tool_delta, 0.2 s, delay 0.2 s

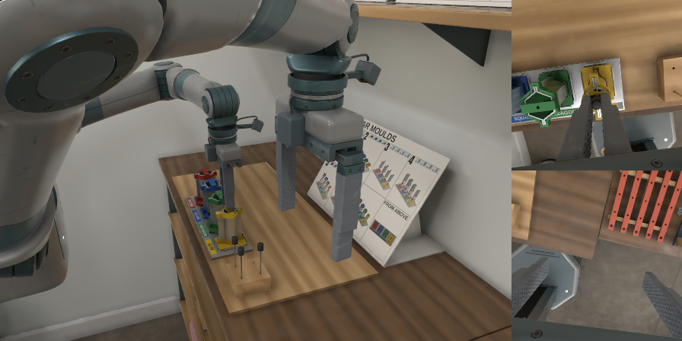R 70 296 488, 0 100 0, 42 0 -91, 128. L -79 497 932, 2 100 2, 34 2 -94, 13. Base. Camera 638, -1 41 91, 100 2 0

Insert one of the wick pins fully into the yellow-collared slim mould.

R500500500500500500500 L500501508500500500495 B500500500
